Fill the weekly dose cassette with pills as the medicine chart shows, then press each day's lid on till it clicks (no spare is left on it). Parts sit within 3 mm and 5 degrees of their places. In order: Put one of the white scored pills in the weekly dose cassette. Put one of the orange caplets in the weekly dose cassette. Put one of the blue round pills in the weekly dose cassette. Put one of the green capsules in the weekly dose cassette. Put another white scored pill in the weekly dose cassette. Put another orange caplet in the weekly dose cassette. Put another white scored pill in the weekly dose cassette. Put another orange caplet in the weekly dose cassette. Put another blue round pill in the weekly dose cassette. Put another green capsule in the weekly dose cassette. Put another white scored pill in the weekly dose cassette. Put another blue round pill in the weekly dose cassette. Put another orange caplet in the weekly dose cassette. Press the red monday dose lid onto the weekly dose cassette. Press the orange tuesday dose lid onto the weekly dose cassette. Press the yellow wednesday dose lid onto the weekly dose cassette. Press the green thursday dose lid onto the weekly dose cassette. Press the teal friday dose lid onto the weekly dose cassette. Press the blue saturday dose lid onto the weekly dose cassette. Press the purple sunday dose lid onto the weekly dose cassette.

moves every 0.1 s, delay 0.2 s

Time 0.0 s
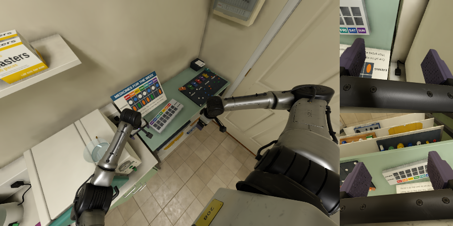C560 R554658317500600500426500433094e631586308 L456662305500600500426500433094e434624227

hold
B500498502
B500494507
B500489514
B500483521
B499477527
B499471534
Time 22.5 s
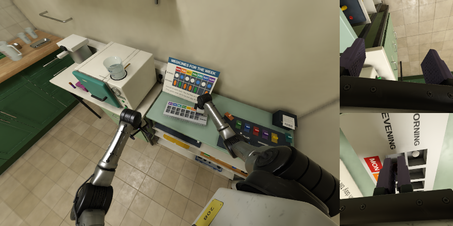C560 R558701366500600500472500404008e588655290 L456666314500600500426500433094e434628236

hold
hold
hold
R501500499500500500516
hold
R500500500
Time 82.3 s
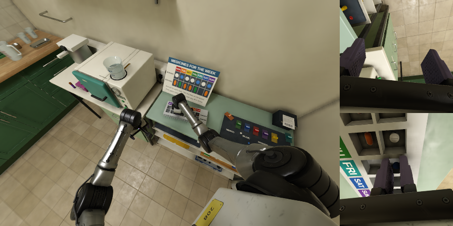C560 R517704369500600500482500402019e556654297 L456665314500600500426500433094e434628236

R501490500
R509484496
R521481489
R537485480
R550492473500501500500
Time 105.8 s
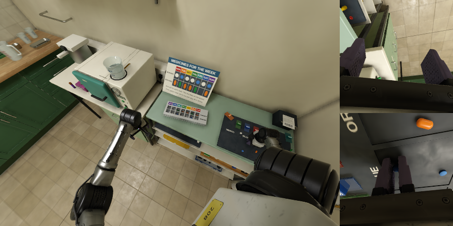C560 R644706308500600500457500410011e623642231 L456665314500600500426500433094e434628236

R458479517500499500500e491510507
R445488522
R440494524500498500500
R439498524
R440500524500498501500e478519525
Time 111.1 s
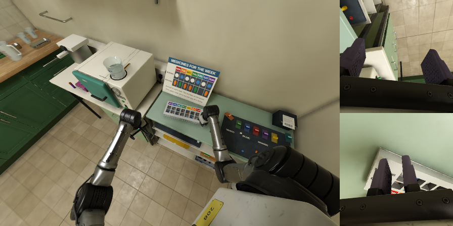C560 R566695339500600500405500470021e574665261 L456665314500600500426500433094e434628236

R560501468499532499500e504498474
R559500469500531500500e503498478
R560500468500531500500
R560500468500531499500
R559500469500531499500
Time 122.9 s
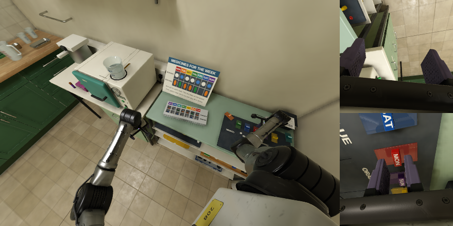C560 R665700331500600500542500591027e597654285 L456665314500600500426500433094e434628236

R500514501
R500513501
R500508500
R500504500
hold
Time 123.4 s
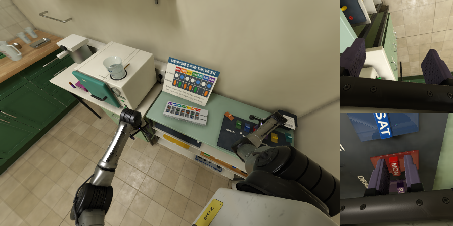C560 R665706331500600500542500591027e598653285 L456665314500600500426500433094e434628236

hold
hold
R500500500500500500473
hold
hold
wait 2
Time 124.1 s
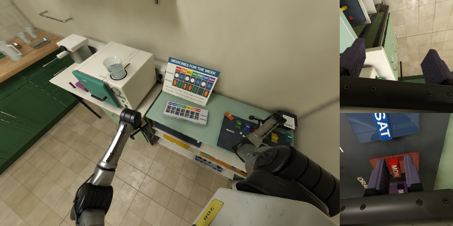C560 R665706331500600500542500591023e598653285 L456665314500600500426500433094e434628236

hold
R500496500
R500490500
R496481501
R489473503500498500500
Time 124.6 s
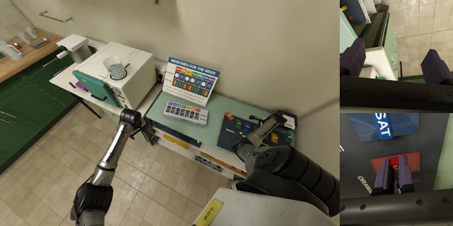C560 R665705331500600500542500591012e598654285 L456665314500600500426500433094e434628236

R478473506500491500500
R466482509500480501500
R460491511500471501500
R460497511499465501500
R463500510499462500500
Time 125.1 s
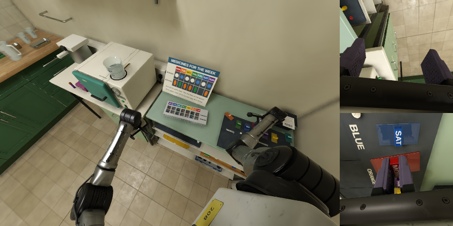C560 R654693334500600500523500597012e592656283 L456665314500600500426500433094e434628236

R465501510500462500500
R464501509500462501500
R463501510500462501500
R464501510500462501500
R464501510500462501500
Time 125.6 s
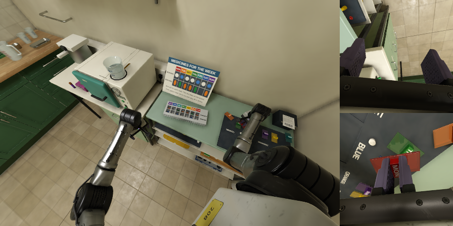C560 R634693340500600500455500589012e587660275 L456665314500600500426500433094e434628236

R465500509500462501500
R465500510501462501500
R465501510501462500500
R464500510500462500500
R465500510500463501500
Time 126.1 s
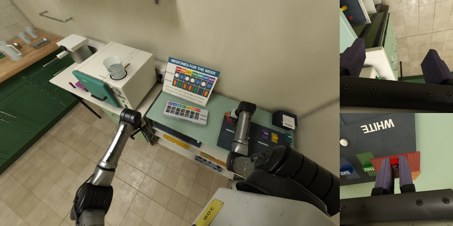C560 R614693345499600500407499537012e589661269 L456665314500600500426500433094e434628236

R465500510500462501500
R465500510500462500500
R465500510501463500500
R464500510501463501500
R465500510500463501500
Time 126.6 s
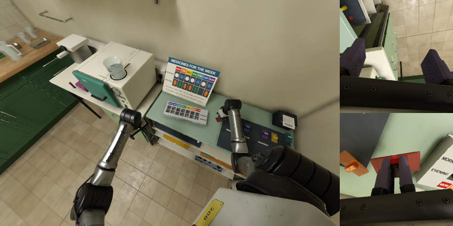C560 R595693350500600500406500467012e594659269 L456665314500600500426500433094e434628236

R465500510500463500500
R464500510501462500500
R459500511501466501500e497496520
R452501514500472501500e486498524
R452506514500480500500e480499523
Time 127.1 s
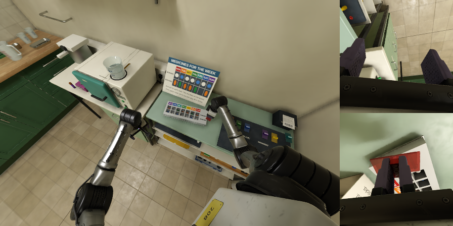C560 R575693356499600500450500414012e599656276 L456665314500600500426500433094e434628236

R462513511
R476517506
R489516502
R498510501
hold
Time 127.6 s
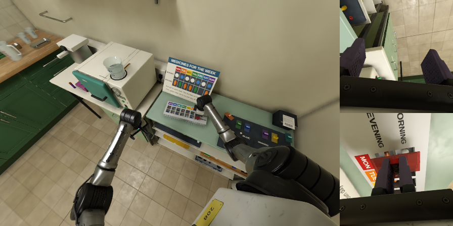C560 R556699361499600500471500404012e589656286 L456665314500600500426500433094e434628236

R500501500
hold
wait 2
R501501501500499500500
R501502501
R501504501
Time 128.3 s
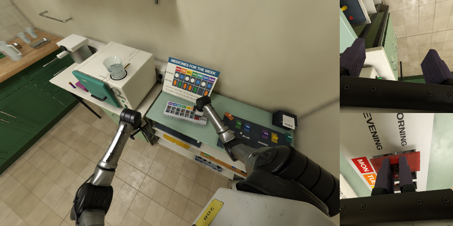C560 R556701361499600500471500404012e588656286 L456665314500600500426500433094e434628236

R500505500
R500504500
R500504500
R500505500
R500506500
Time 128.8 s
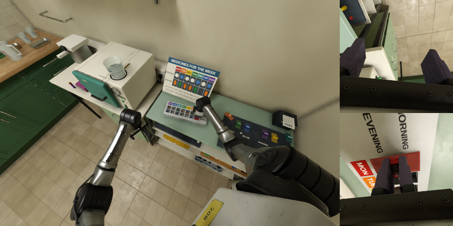C560 R556703362499600500472500404012e588656286 L456665314500600500426500433094e434628236

hold
hold
R500503500
R500501500
R500500500
R500499500
hold
hold
R500499500500500501515
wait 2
